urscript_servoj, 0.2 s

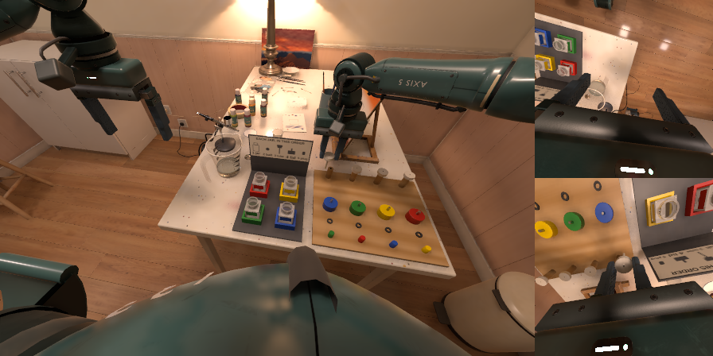R joints 101 19 -108 74 -76 80 -127, 542 -90 136, 0 0 -100, 2 100 0, 28. L joints 112 68 -90 112 106 -106 46, 390 314 271, 0 0 -100, 0 100 0, 110. Torso joints 296. Base. Camera 107 12 493, 66 11 -74, 16 -99 0
servoj([1.7626, 0.3307, -1.8774, 1.2942, -1.3300, 1.3902, -2.2092]) # right
rq_move(189) # right
servoj([1.9490, 1.1796, -1.5644, 1.9468, 1.8437, -1.8453, 0.8066]) # left
rq_move(0) # left
set_torso([0.296])
set_base([0.000, 0.000, 0.0000])

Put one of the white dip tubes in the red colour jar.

servoj([1.7836, 0.2398, -1.8557, 1.3278, -1.3099, 1.4015, -2.0886]) # right
rq_move(199) # right
servoj([1.9499, 1.1795, -1.5640, 1.9466, 1.8442, -1.8464, 0.8068]) # left
set_base([0.000, 0.000, 0.0001])
